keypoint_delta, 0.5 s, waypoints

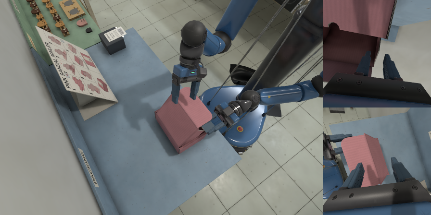R 67 599 328, -9 84 -53, -87 -33 -37, 70. L 165 719 252, -85 11 -52, 53 0 -85, 34. Base. Camera 1657, -3 90 43, 100 3 0

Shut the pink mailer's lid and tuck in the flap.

R499501500 L493534495499485500499486500 B500500500
